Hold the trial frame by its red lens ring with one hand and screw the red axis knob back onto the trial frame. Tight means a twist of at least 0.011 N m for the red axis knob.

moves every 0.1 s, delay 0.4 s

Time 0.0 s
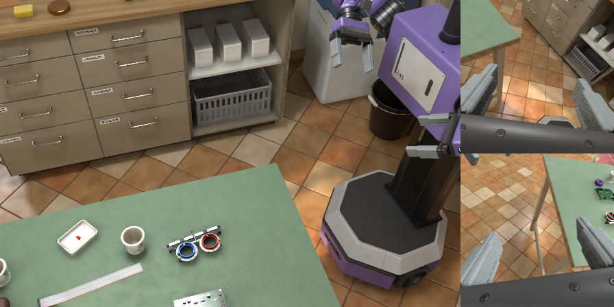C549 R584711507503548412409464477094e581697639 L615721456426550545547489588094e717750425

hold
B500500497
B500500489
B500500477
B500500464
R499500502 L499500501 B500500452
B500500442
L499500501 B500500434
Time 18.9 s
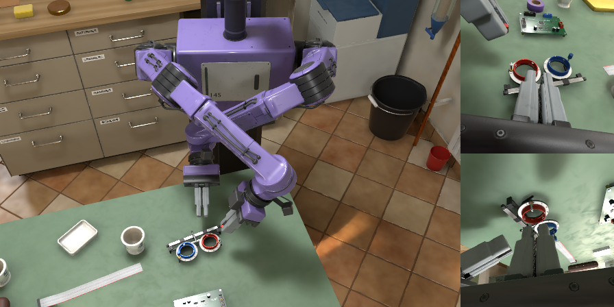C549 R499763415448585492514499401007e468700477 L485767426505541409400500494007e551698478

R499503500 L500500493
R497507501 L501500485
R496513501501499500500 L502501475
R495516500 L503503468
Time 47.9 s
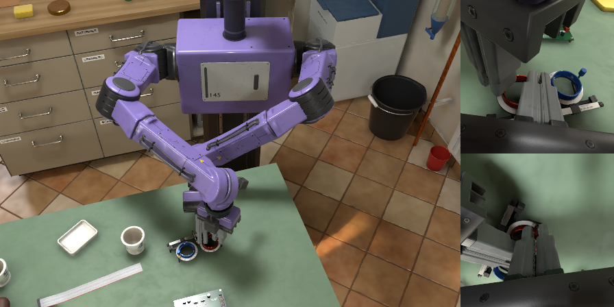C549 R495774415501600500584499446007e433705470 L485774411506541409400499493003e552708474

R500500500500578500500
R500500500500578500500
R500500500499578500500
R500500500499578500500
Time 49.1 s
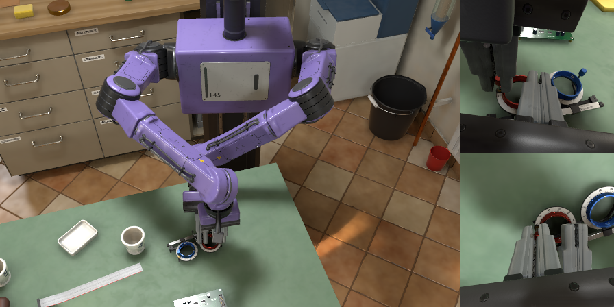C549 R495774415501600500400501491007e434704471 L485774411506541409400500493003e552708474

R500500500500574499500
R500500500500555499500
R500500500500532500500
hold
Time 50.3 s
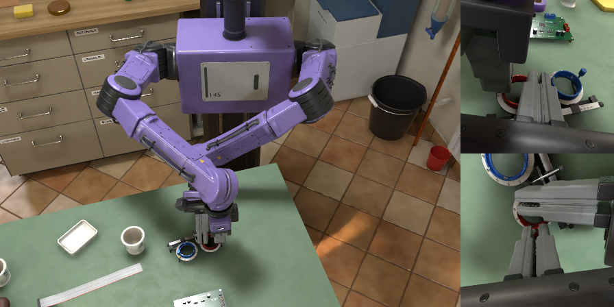C549 R495774415501600500487500599007e434704471 L485774411506541409400500493003e552708474

R500500500500423500500
R500500500500422500500
R500500500500422501500
R500500500500422501500
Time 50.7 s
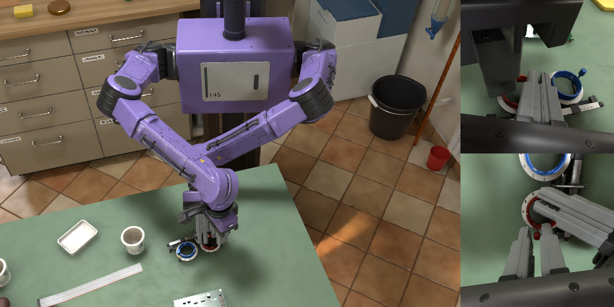C549 R495774415500600500436500577014e434704471 L485774411506541409400500493003e552708474

R500500500500422501500
R500500500500422501500
R500500500500422501500
R500500500500422501500
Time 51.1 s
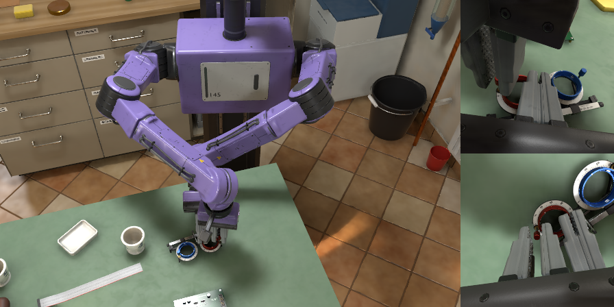C549 R495774415501600500400501504014e434704470 L485774411506541409400500493003e552708474

R500500500501423501500
R500500500501423501500
R500500500501423501500
R501500500501422500500
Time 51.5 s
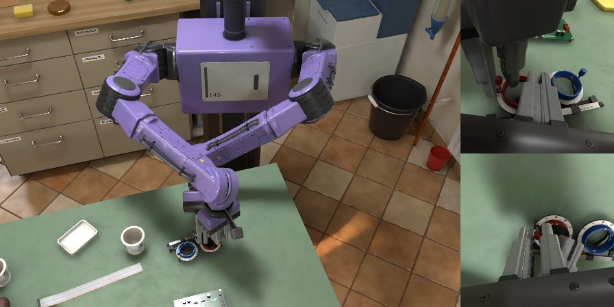C549 R495774415500600499430500428014e434704470 L485774411506541409400500493003e552708474

R500500500500422500500
R500500500500422500500
R500500500500426501500
R500500500500445501500
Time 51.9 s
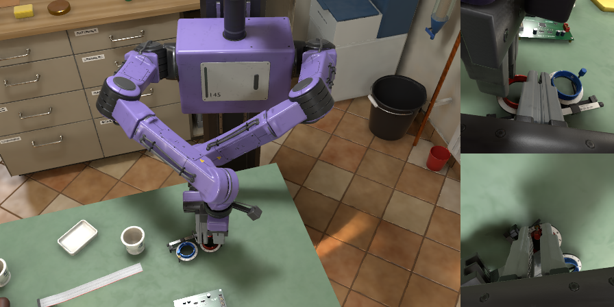C549 R495774415500600500506500400014e434704470 L485774411506541409400500493003e552708474

hold
hold
R500499500500496500500
hold
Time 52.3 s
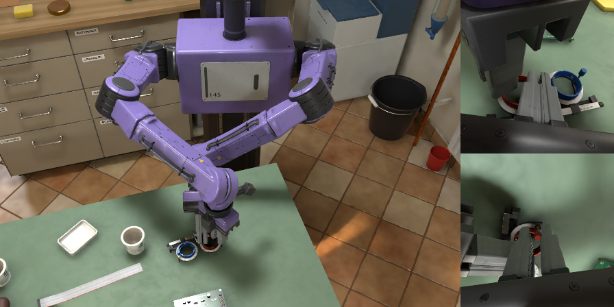C549 R495775415501600499578499437014e433705470 L485774411506541409400500493003e552708474

hold
hold
R500500500500523500486
R500500499500547500500
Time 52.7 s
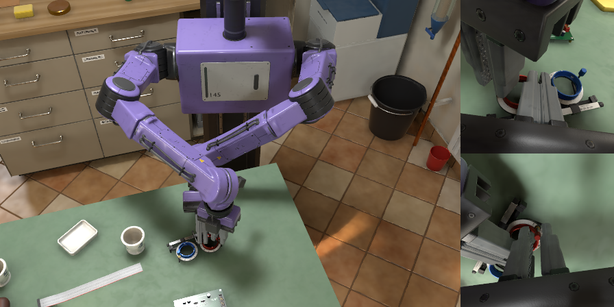C549 R495775415500600499592499461014e433705470 L485774411506541409400500493003e552708474

R500500499500567499500e503498500
R500500499500575499500
R500500500500577499500
R500500500500577499500
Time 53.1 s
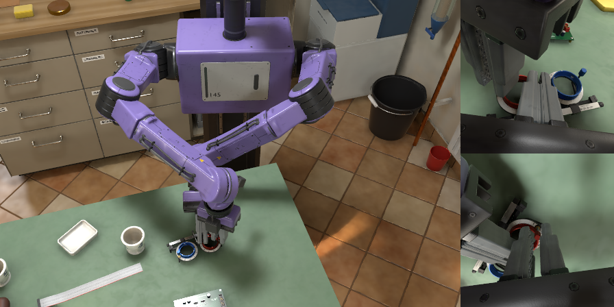C549 R495774415501600499592499461013e433705470 L485774411506541409400500493003e552708474

R500500500499578499500
R500500500499578500500
R500500500500578500500
R500500500500578500500
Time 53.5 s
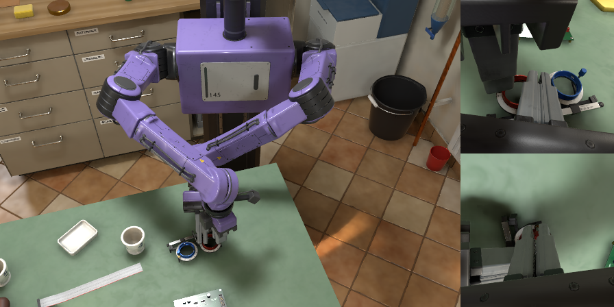C549 R495774415501600500539500408007e434704470 L485774411506541409400499494003e552708474

R500500500500578499500
R500500500499578499500
R500500500499577499500
R500500500500577500500
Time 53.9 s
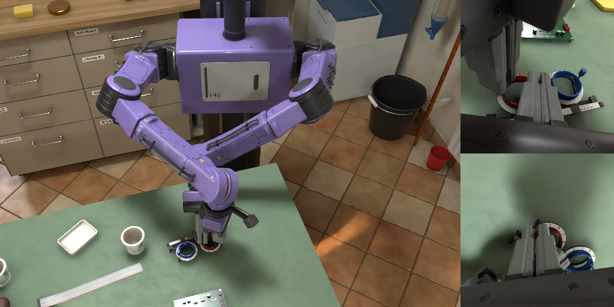C549 R495774415501600500458500409007e434704470 L485774411506540409400500493003e552708474

R500500500500578500500e503497501
R500500500500578500500
R500500500500578500500
R500500500500578499500
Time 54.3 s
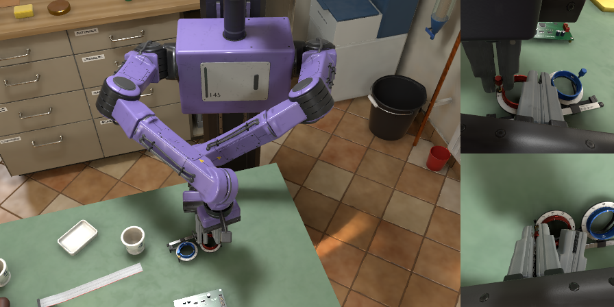C549 R495774415501600500408501461007e433704470 L485774411506541409400500493003e552708474

R500500500500578499500
R500500500500574499500
R500500500500555500500
hold
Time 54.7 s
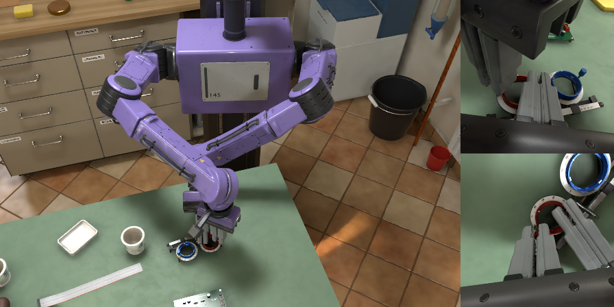C549 R495774415500600500414500551007e434704471 L485774411506541409400500493003e552708474

hold
hold
hold
hold
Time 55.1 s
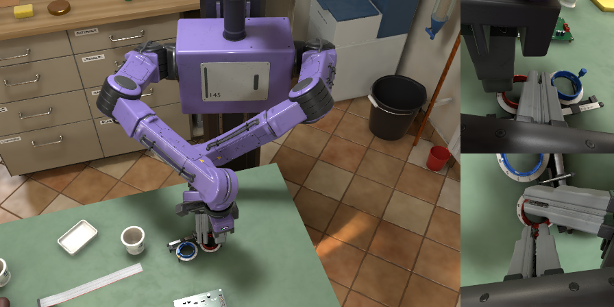C549 R495774415501600500476500597007e434704471 L485774411506541409400500493003e552708474

R500500500500477500510
R500500500500454500507
R500500500500434500500
R500500500500426501500
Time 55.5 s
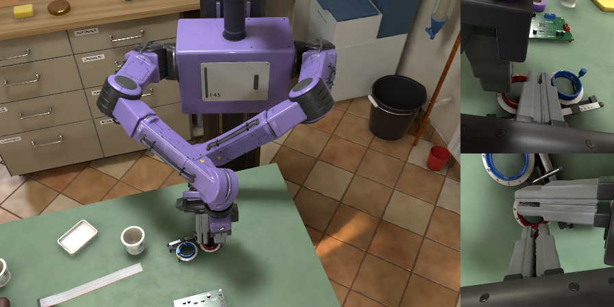C549 R495774415500600500487500599007e434704471 L485774411506541409400500493003e552708474

R500500500500423501500
R500500500500422501500
R500500500500422500500
R500500500500422500500
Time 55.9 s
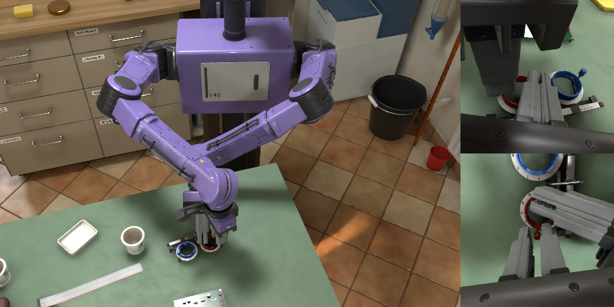C549 R495774415501600500444500583014e434704471 L485774411506541409400500493003e552708474

R500501500500422500500
R500501500500422501500
R500501500500422501500
R500500500500422501500
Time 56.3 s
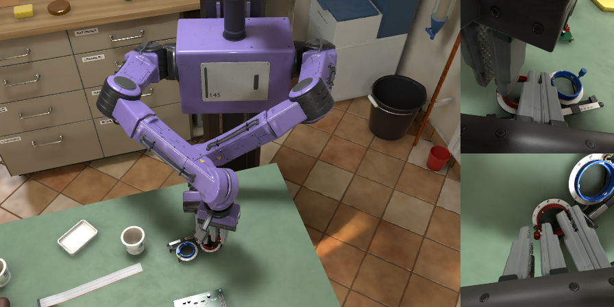C549 R495774415500600500401500515014e434704471 L485774411506541409400500493003e552708474

R501500500500422501500
R501500500500422501500
R500500500501422501500
R500500500501422501500
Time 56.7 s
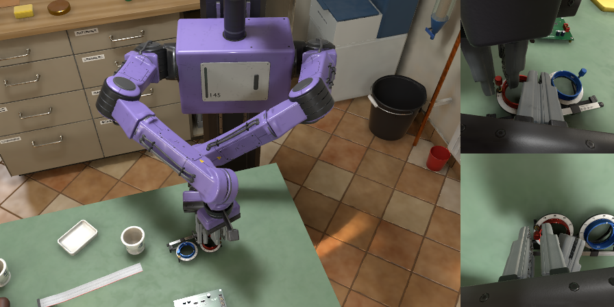C549 R495775415500600500423500436014e434704470 L485774411506541409400500493003e552708474

R500500500501423501500
R500500500500423500500
R500500500500423500500
R500500500500426500500
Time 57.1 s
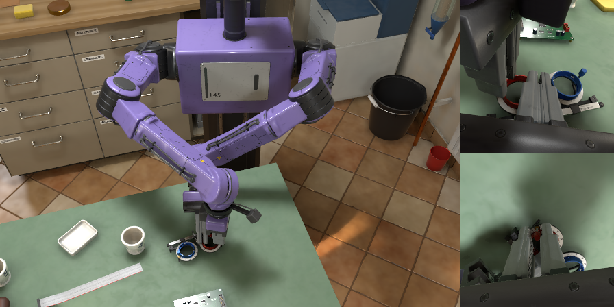C549 R495775415500600500496500400014e434705470 L485774411506541409400500493003e552708474

R500500500500445501500
R500500500500468501500
hold
hold
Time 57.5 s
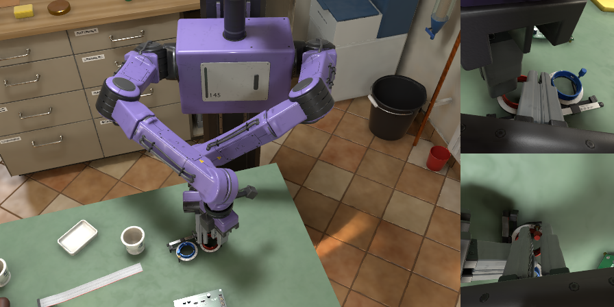C549 R495775415501600500571499429014e433705470 L485774411506541409400500493003e552708474

R500499500500499500500
hold
hold
R500500500500523500486
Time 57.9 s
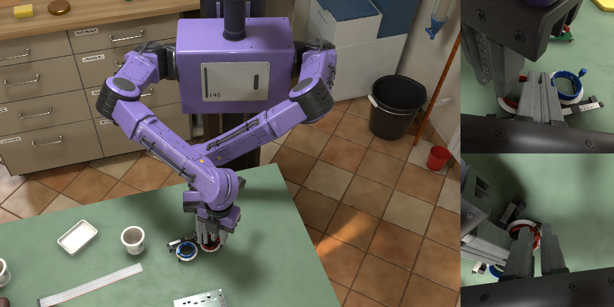C549 R495775415500600499592499461014e433705470 L485774411506541409400500493003e552708474

R500500500500547499500
R500500500500567499500e502497501
R500500500500575499500
R500500500500577499500
R500500500500577499500
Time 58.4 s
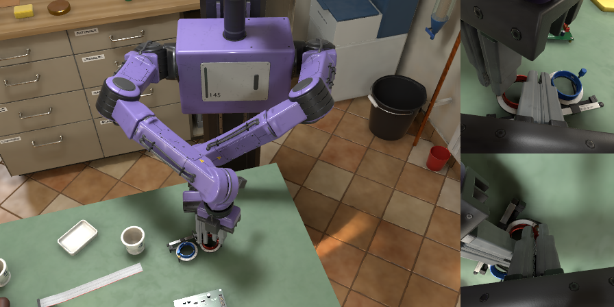C549 R495774415500600500588499453007e433705470 L485774411506541409400500493003e552708474

R500500500500577499500
R500500500500578500500
R500500500500578500500
R500500500499578500500
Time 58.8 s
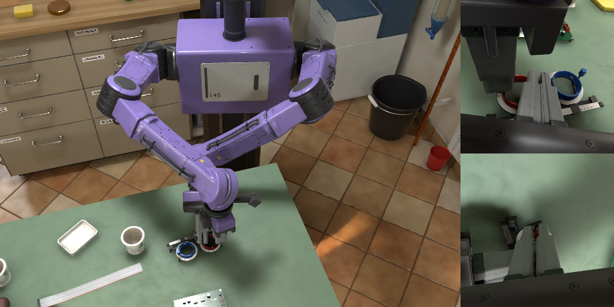C549 R495774415501600500529500404007e434704471 L485774411506541409400500493003e552708474

R500500500499578500500
R500500500499578500500
R500500500500578499500
R500500500500578499500
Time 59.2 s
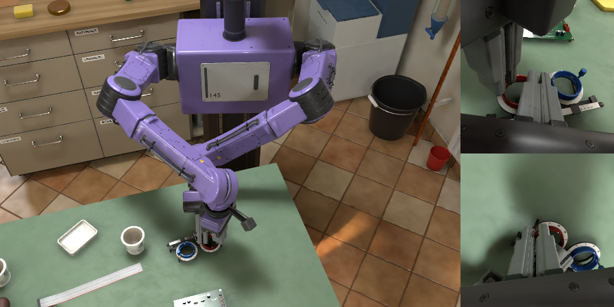C549 R495774415501600500448501414007e434704471 L485774411506541409400500493003e552708474

R500500500500578499500
R500500500500578500500
R500500500500577500500e502496501
R500500500500577500500
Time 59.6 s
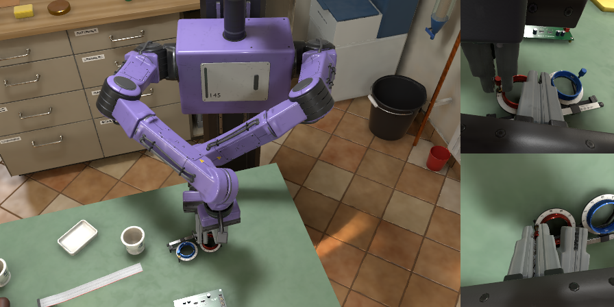C549 R495775415501600500402501481007e434704471 L485774411506541409400500493003e552708474

R500500500500578500500
R500500500500574500500
R500500500500555500500
R500500500500532500500
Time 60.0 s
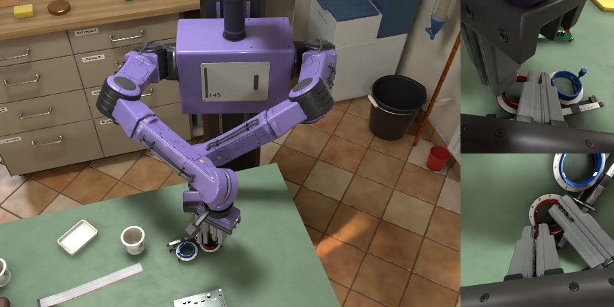C549 R495775415501600500420501560007e434704471 L485774411506541409400500493003e552708474

hold
hold
hold
hold
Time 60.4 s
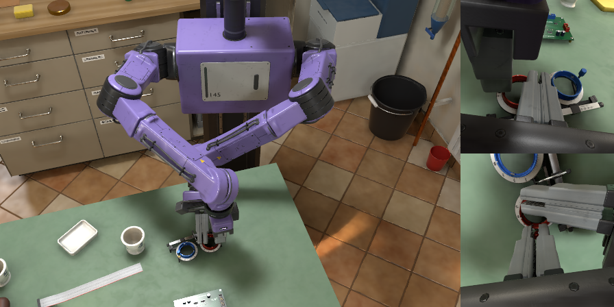C549 R495775415500600500480500598007e434703471 L485774411506541409400500493003e552708474

R500500500500477500510
R500500500500454500508
R500500500500433500500
R500500500500425501500
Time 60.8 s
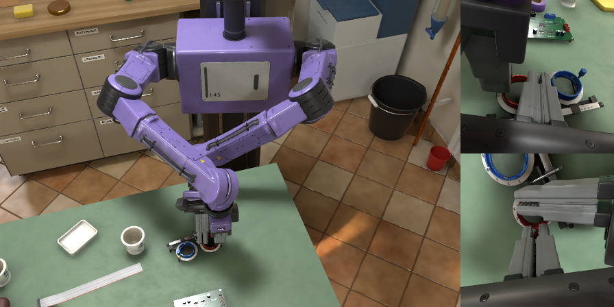C549 R495775415500600500487500599007e434703471 L485774411506541409400500493003e552708474

R500500500500423501500
R501500500500422501500
R501500500500422501500
R500500500500422500500
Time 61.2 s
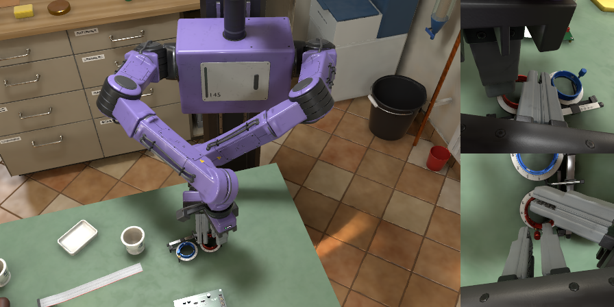C549 R495775415501600500444500583015e434704471 L485774411506541409400500493003e552708474

R500500500500422500500
R500500500500422500500
R500500500500422501500
R500500500500422501500
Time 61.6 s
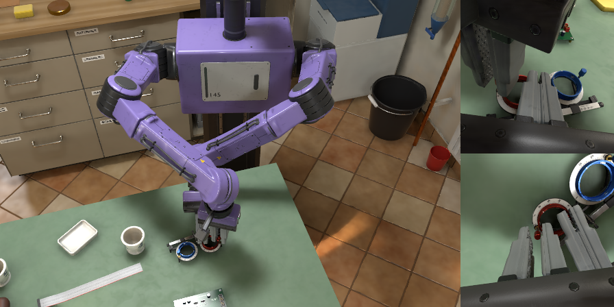C549 R495775415500600500401500514015e434704470 L485774411506541409400500493003e552708474

R500500500500422501500
R500500500501422501500
R500500500501422501500
R500500500500422501500
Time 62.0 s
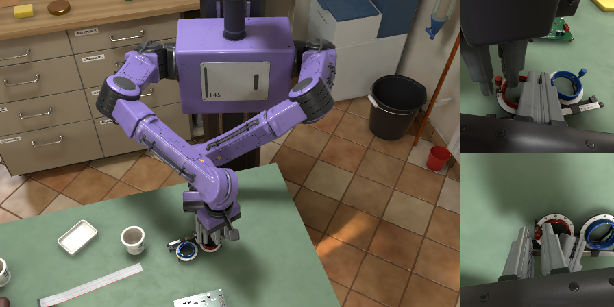C549 R495775415501600500423500436015e434704470 L485774411506541409400500493003e552708474

R500500500500422500500
R500500500500423500500
R500500500500423501500
R500500500500426501500
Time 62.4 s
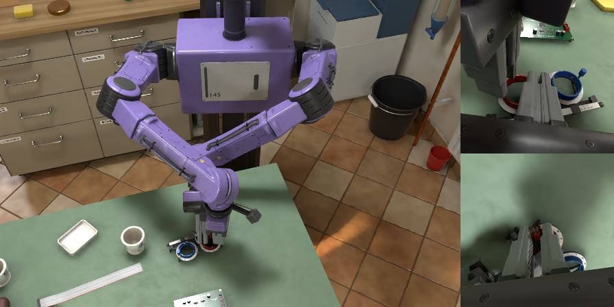C549 R495775415500600500496500400015e434704470 L485774411506541409400500493003e552708474

R500500500500445501500
hold
hold
hold
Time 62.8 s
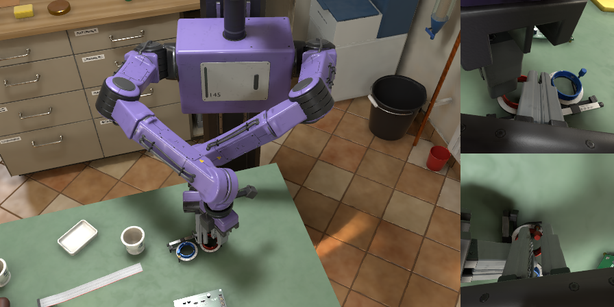C549 R495775415501600499563499423015e433705470 L485774411506541409400500493003e552708474

R500500500500499500500
hold
hold
R500500500500523500485
